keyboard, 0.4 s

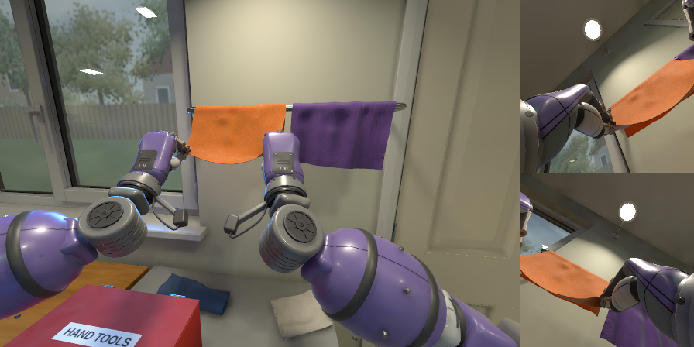R 26 42 433, 1 5 100, 1 -100 5, 0, tips 15 41 125, 20 51 126, 4 49 126, -13 46 121. L -179 42 463, 8 5 100, -1 100 -5, 0, tips 15 -40 125, 23 -49 125, 4 -49 126, -12 -47 122. Base. Head 8 12. Camera 1391, 0 21 98, 100 0 0

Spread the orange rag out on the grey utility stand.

R> s7 k12 e2 j1 L> a1 r1 s6 k12 e1 j1
